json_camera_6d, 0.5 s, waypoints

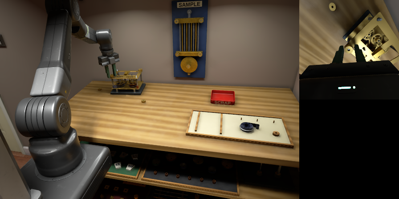R -223 -145 1300, 8 88 48, 80 -35 50, 30. Base. Camera 592, -8 -88 -47
{"arm": {"position": [-0.223, -0.145, 1.300], "rotation": [-0.599, -0.337, 0.726, 0.796, -0.345, 0.497], "gripper": 0.030}, "base": [0.000, 0.000, 0.000]}

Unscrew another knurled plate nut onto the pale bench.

{"arm": {"position": [-0.223, -0.146, 1.299], "rotation": [-0.599, -0.336, 0.727, 0.796, -0.345, 0.497], "gripper": 0.000}, "base": [0.000, 0.000, 0.000]}
